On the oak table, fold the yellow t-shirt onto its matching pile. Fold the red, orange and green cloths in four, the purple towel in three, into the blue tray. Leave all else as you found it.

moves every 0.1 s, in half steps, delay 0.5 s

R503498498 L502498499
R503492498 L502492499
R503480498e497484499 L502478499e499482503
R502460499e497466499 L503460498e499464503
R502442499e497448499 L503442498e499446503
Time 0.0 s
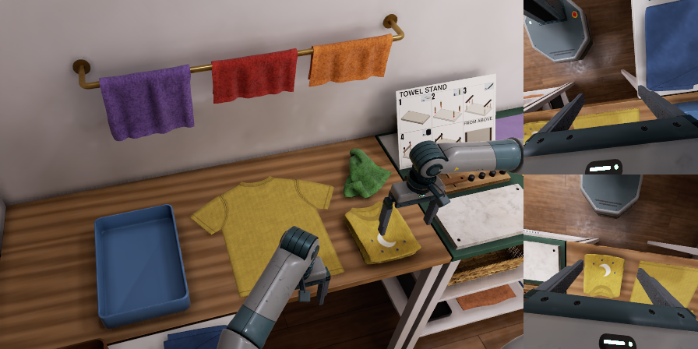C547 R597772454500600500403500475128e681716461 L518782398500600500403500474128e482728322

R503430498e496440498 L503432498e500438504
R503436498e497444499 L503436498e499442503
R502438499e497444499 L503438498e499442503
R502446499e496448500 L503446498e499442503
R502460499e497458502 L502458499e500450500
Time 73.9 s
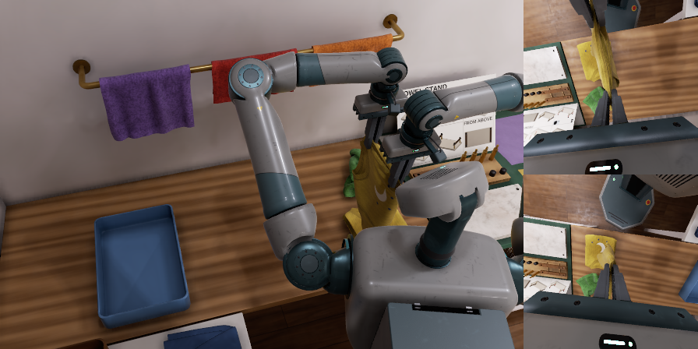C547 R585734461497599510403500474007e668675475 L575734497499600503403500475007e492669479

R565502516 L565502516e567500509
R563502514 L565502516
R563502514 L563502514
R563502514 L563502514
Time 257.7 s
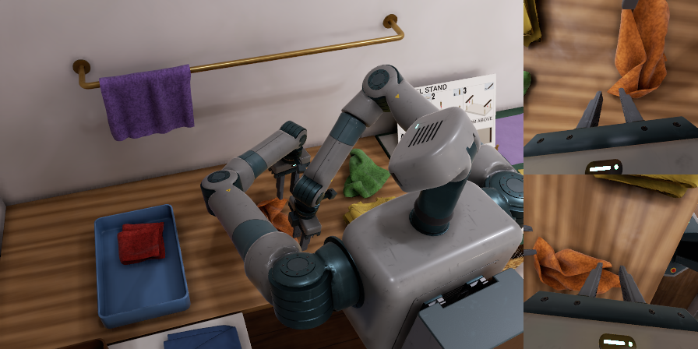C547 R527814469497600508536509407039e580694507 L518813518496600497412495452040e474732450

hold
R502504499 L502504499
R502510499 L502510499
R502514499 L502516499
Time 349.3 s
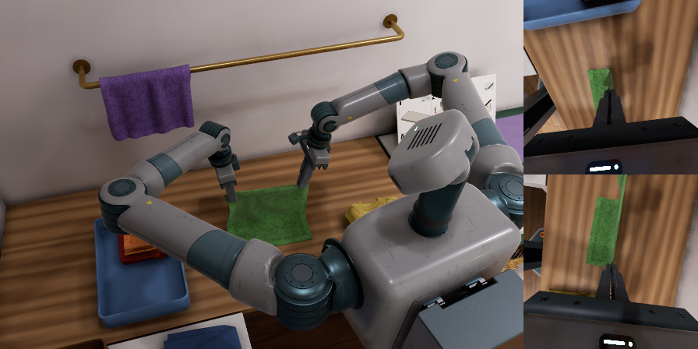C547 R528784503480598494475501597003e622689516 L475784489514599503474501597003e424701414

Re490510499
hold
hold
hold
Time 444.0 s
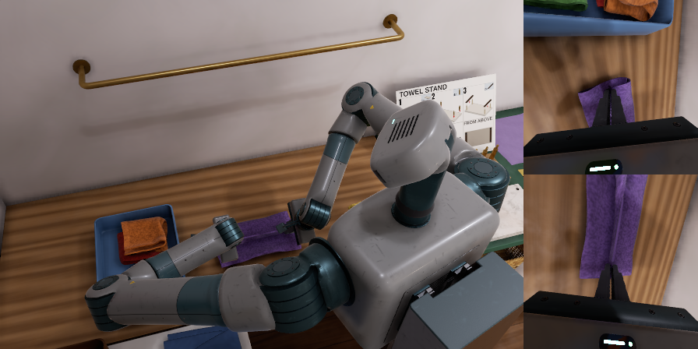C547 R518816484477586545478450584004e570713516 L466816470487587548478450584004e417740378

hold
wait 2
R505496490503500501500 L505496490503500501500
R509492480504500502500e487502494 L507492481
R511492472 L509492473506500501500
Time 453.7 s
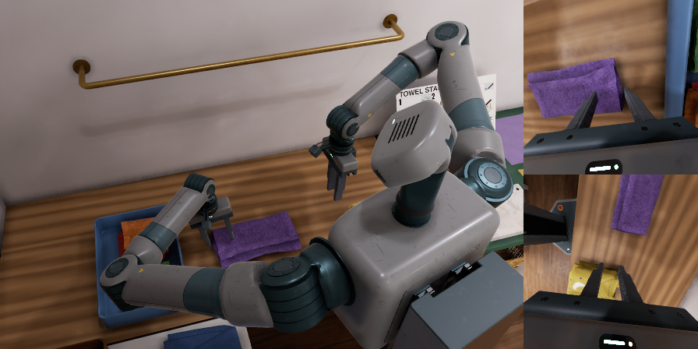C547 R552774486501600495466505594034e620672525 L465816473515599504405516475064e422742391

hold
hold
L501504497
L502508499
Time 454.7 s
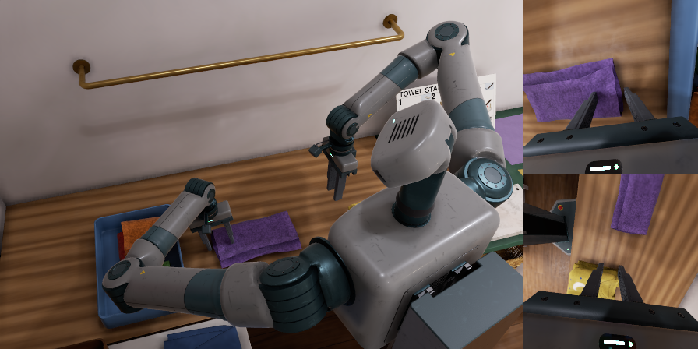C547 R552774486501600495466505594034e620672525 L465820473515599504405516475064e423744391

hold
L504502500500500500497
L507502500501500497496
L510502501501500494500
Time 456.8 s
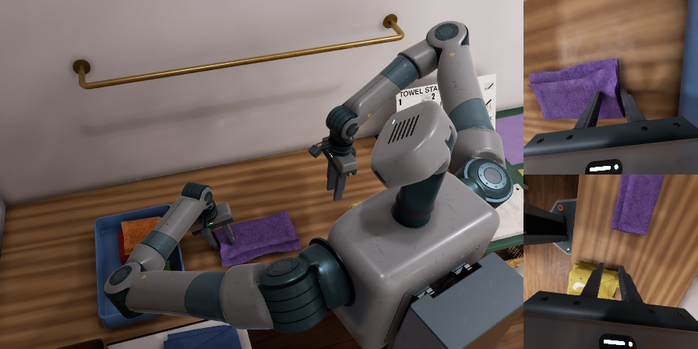C547 R551774486501600495466505594034e620672525 L468822473523597506406524475045e424746390

hold
L504502500501502497497
L506504501502502496500
L507502500502500496497
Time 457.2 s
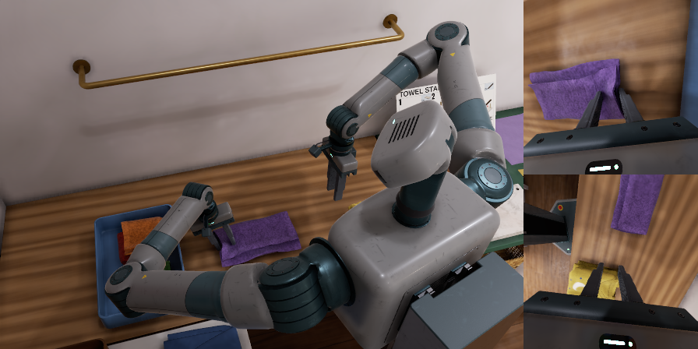C547 R552774486501600495466505594034e620672525 L469822474524597506406525475040e424747390

L508504502501500494500
L510504501501500494497
L510504501501500494500
L510504501502500496497
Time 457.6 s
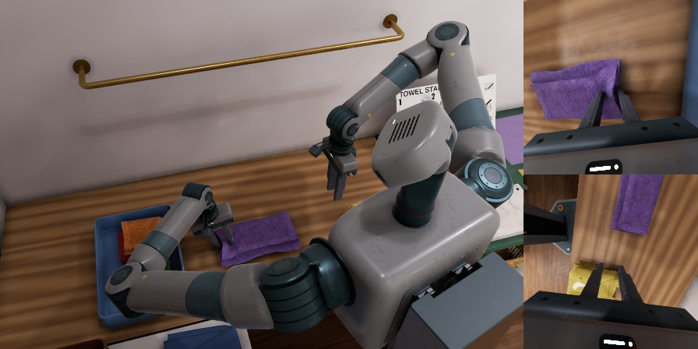C547 R552774486501600495466505594034e620672525 L469822474525597506407525475034e424747390

hold
L507502500501500497497
hold
L504502500500500500497
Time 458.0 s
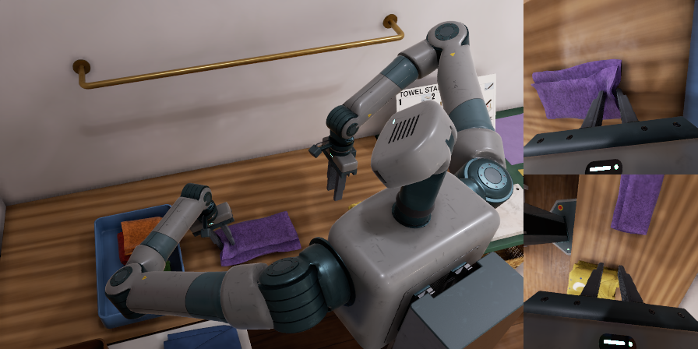C547 R551774486501600495466505594034e620672525 L469822474526596507407527475029e424747389

hold
L502502499500500500497
hold
hold
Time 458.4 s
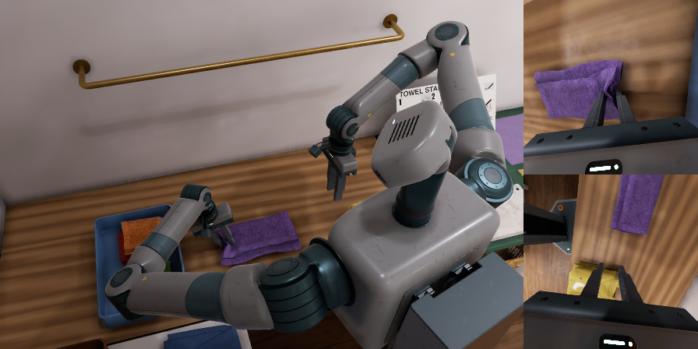C547 R551774486501600495466505594034e620672525 L470822474528596508407529475024e425747389

L502500499500500500496
hold
L502500499500500500496
L502500499
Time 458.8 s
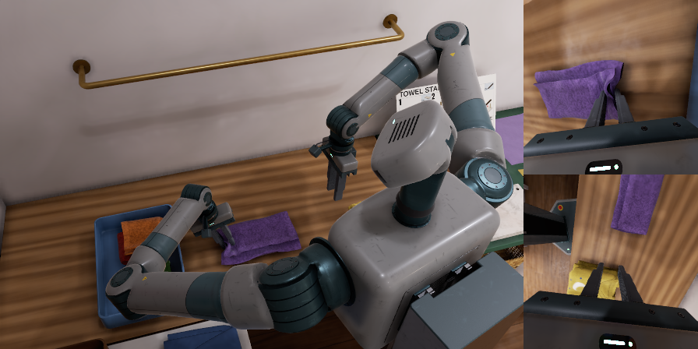C547 R552774486501600495466505594034e620672525 L471822474528596507408529475020e425748389

L502500499501500502496
hold
L502502499501500502496
hold
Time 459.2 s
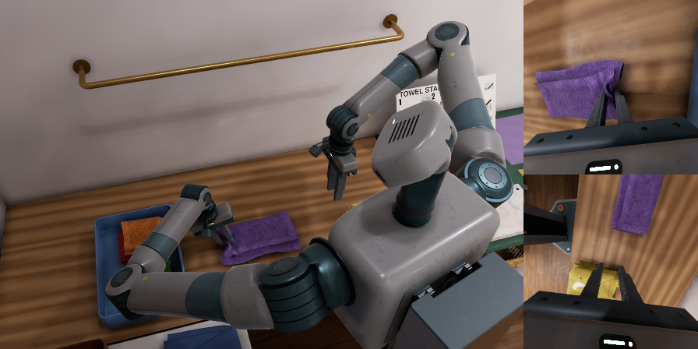C547 R552774486501600495466505594034e620672525 L471822474529596507408530475018e425748389

L501502497500500500505
L502490499
L504470500499500503500
L506452501498500504505
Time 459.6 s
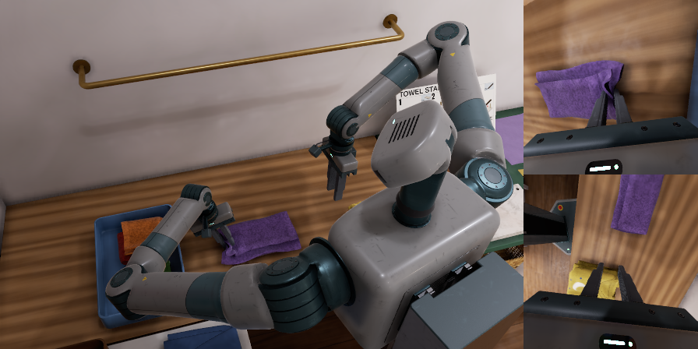C547 R552774486501600495466505594034e620672525 L471822474528596508408529475015e425748389

L508438502499500506500
L510432501499502506505
L510432501
L512432500498500504500e491466523
L513434501498500504500
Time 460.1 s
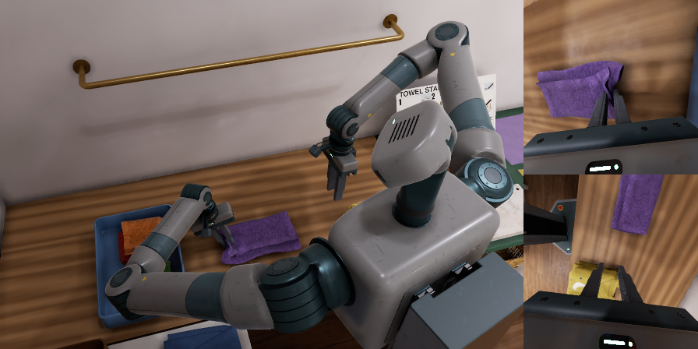C547 R552774486501600495466505594034e620672525 L471821474529596508408530475014e424747389

L514432503499500506500
L513434501499500506500
L510446501499500506500
L507466500
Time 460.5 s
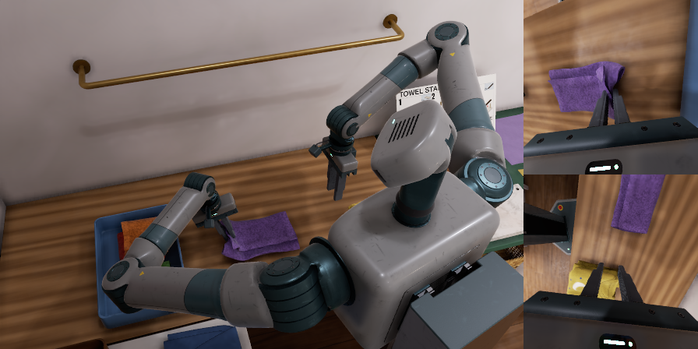C547 R552774486501600495466505594034e620672525 L472811475526596507407527475012e423743391

hold
hold
L502496499
hold
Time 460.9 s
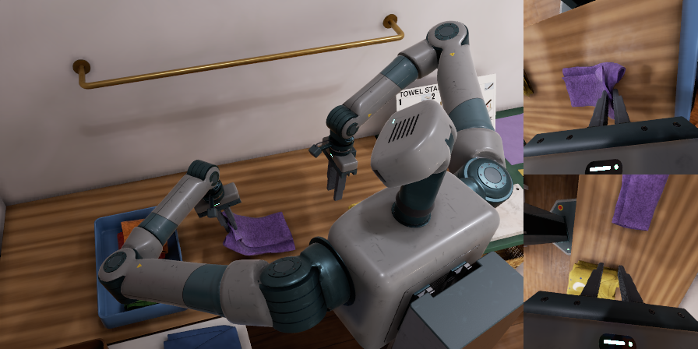C547 R552774486501600495466505594034e620672525 L474801475523597506406524475012e421738394

hold
L504482500
L507458500499500503500
L511434502
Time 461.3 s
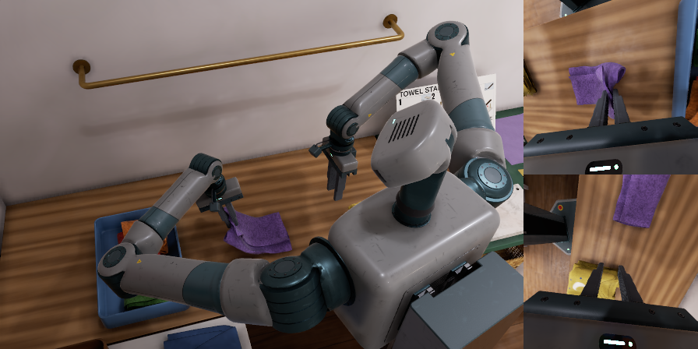C547 R552774486501600495466505594034e620672525 L475797475522597506406522475012e421736396

L512422504498502504500
L512418504498500504500
L512416504498500504500
L507416503498496504500
L500416504498492504500
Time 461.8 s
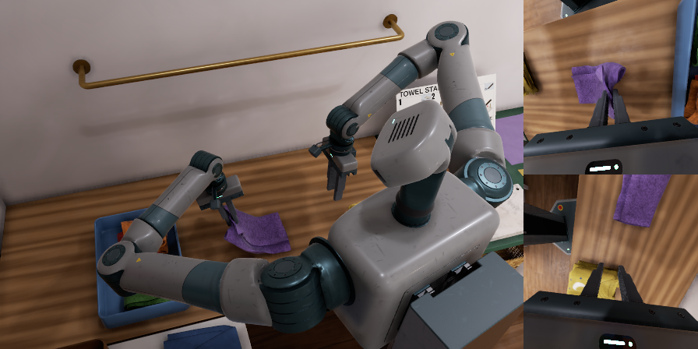C547 R552774486501600495466505594034e620672525 L475795476521597506406522475012e421735397

L492416505496486505500
L487418506496482505500
L484418505494480506500
L484418505494480506500
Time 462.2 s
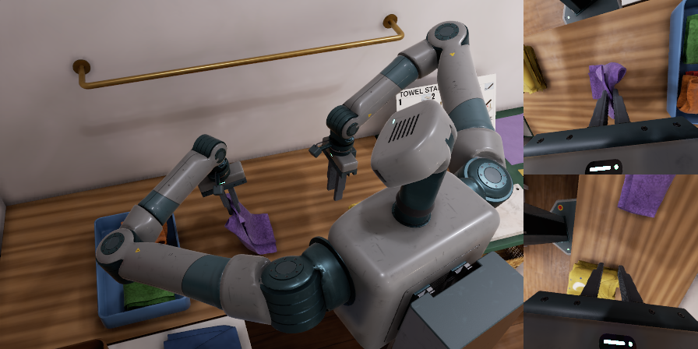C547 R552774486501600495466505594034e620672525 L477782477519598505405520474012e421730401

L480424506496476505500e495438518
L473434505496472505500e487430506
L465444505498466504500e485436495
L461452506499460503500e487452491
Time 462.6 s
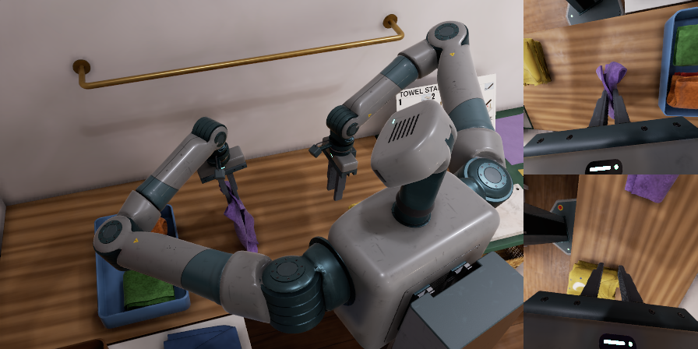C547 R552774486501600495466505594034e620672525 L476769478517598505407517469011e420723405

L459456507500458504500e489464490
L459458507500458504500e491468494
L459458507500458504500
R502498499 L459458507500458504500
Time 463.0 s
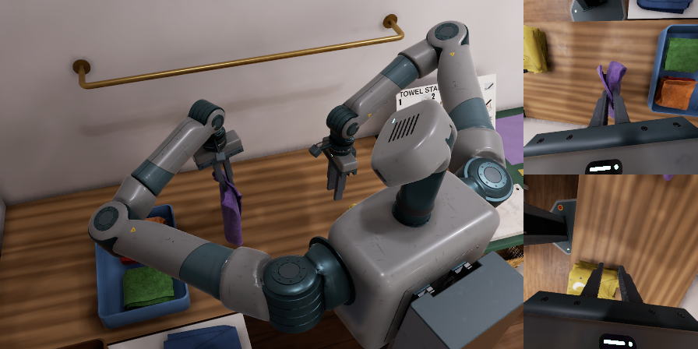C547 R552774486501600495466505594034e620672525 L473756479513599504412513455011e419713408

L459458507500456504500e495466496
L459460507500458504500e494450494
L465466505499466503500e494452494
L478478502501478502500
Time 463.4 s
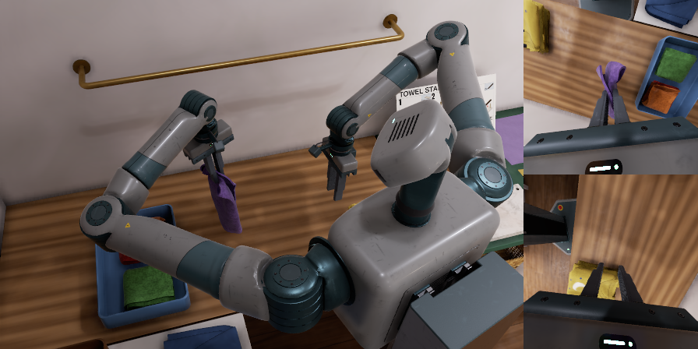C547 R552774486501600495466505594034e620672525 L466750480510599506424512436011e417706406

hold
hold
hold
hold
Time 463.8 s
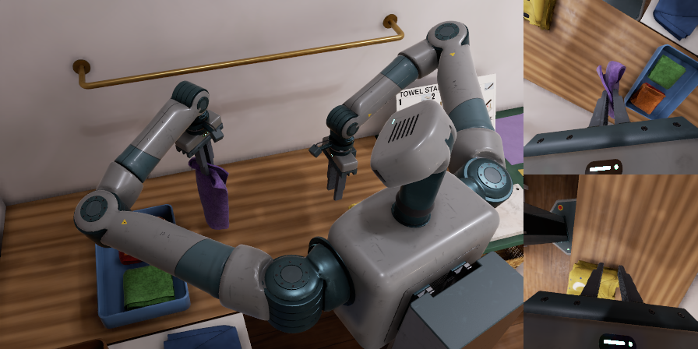C547 R552774486501600495466505594034e620672525 L459743482506600508440510421011e416700405

hold
hold
hold
L501500497
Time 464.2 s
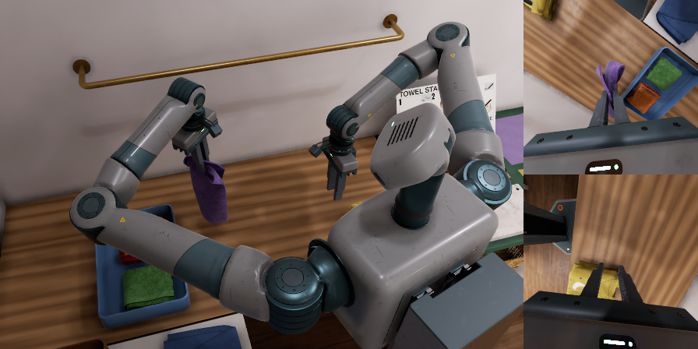C547 R552774486501600495466505594034e620673525 L457742482505599509446510417011e415696404

hold
hold
hold
hold
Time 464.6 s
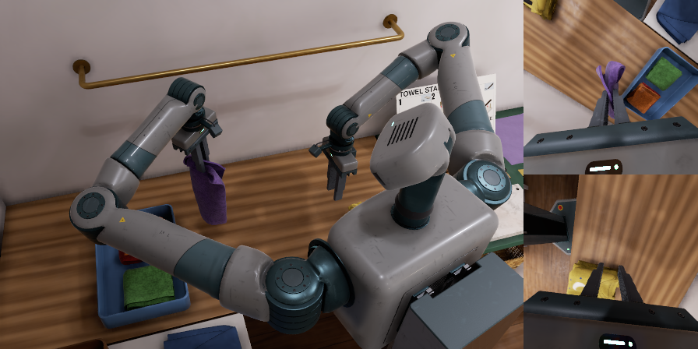C547 R552774486501600495466505594034e620673525 L457742482505599509446510417011e415696404

hold
hold
hold
hold
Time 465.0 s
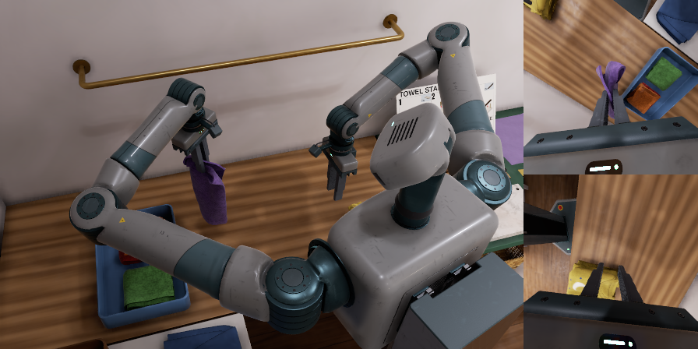C547 R552774486501600495466505594034e620673525 L457742482505599509446510417011e415696404

hold
hold
hold
hold
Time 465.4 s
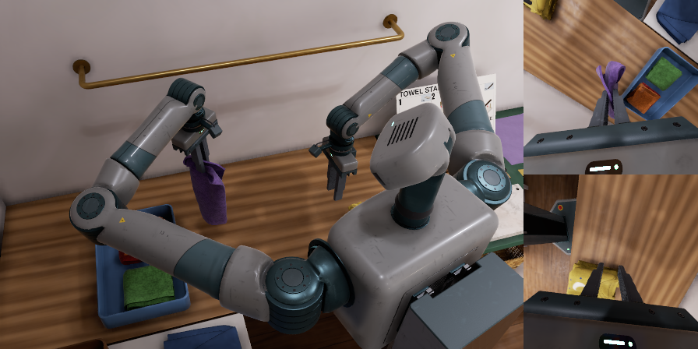C547 R552774486501600495466505594034e620673525 L457742482505599509446510417011e415696404

hold
hold
hold
hold
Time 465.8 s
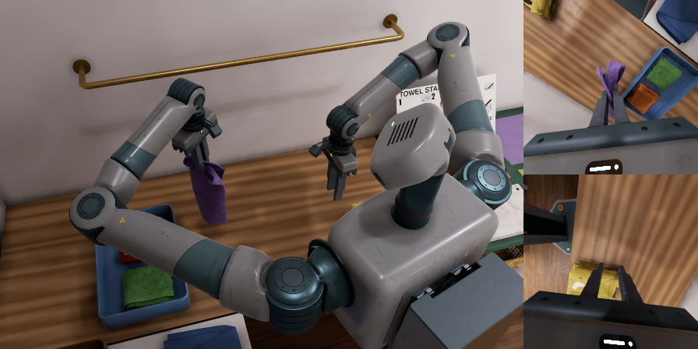C547 R552774486501600495466505594034e620673525 L457742482505599509446510417011e415696404

hold
L479496497500488500500
L456494495500476500500
L436494493500468500500
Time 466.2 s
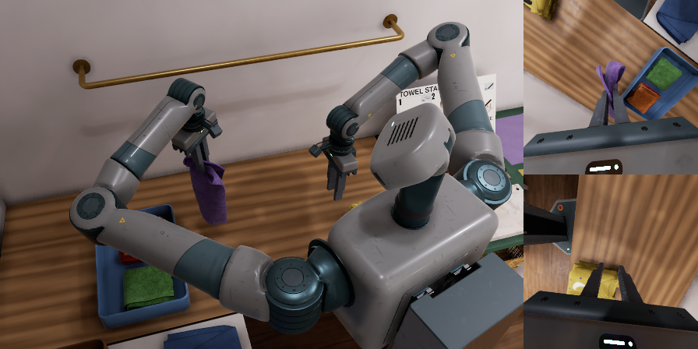C547 R552774486501600495466505594034e620673525 L457742482505599509446510417011e415696404

L429494493501464502500
L427494494501462502500
L427494494501462502500
L429492495501462502500
L427494494501462502500
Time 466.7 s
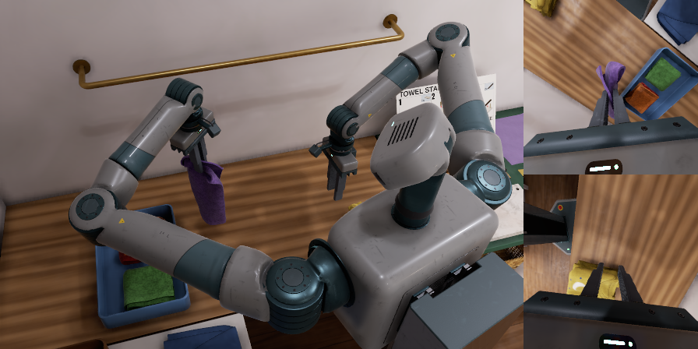C547 R552774487501600495466505594034e620673525 L454742482504600509450510414011e415696402

L427494494501462502500
L429496493501464502500
L429498493503466501500
L427502494503468501500
